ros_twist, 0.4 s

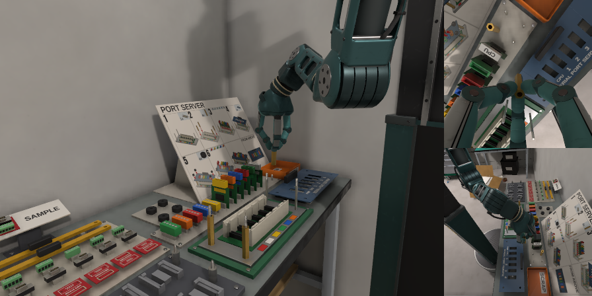R -12 -419 142, -3 -11 -99, -60 79 -7, 6, tips 0 -10 151, 11 7 151, -10 6 151. Base. Camera 415 270 320, -35 -91 -22, -93 37 -3

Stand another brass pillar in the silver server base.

twist: {linear: {x: 0.040, y: 0.238, z: 0.031}, angular: {x: 0.00, y: 0.00, z: 0.00}}
gripper: {position: 0.000}
thumb: {thumb_x: 0.000, thumb_y: 0.000, thumb_z: 0.000}
index: {index_x: 0.000, index_y: 0.000, index_z: 0.000}
middle: {middle_x: 0.000, middle_y: 0.000, middle_z: 0.000}
cmd_vel: {linear: {x: 0.000, y: 0.000}, angular: {z: 0.000}}
